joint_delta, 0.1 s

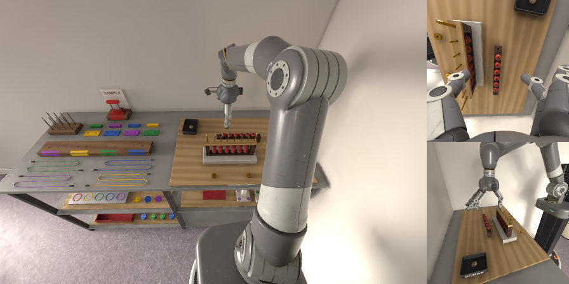R joints 19 27 23 87 -33 76 -7, 656 -19 230, 6 0 -100, 99 -13 6, 109, tips 0 -72 176, 30 121 160, 0 61 178, -30 124 158. Torso joints 758. Base. Camera 17 145 774, 65 -10 -76, -15 -99 0

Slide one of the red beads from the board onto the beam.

R493532492517506437532483t500508499i500504496m500488500r500501499 B500500500
